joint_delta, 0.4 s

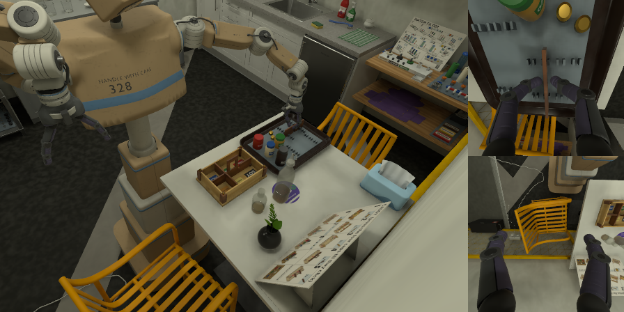R joints 157 29 -132 107 -73 52 65, 337 -278 1406, 0 0 -100, 0 100 0, 126, tips 0 -74 146, 0 74 147. L joints 73 67 -111 48 -50 20 81, 329 661 1015, 11 0 -99, -99 -3 -11, 13, tips 0 15 146, 0 -14 147. Torso joints 748. Base. Camera 976 -337 1947, -50 48 -72, 64 77 6

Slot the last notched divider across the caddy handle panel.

R501501501502500500502500i500500500 L491496501493509505502501t500500500i500500500 B500500500
